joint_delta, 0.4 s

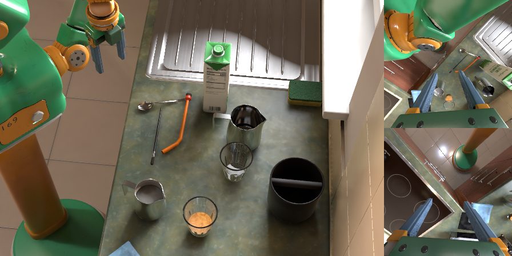R joints 151 44 -130 81 -52 104 -154, 347 -253 257, 0 0 -100, 0 100 0, 80. L joints 23 138 26 107 -24 113 -144, 177 229 317, 0 0 -100, -4 100 0, 53. Torso joints 824. Camera 1040 -220 1472, -43 35 -83, 63 78 0

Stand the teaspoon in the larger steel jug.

R501501500502500500501500 L554410312684357348644470
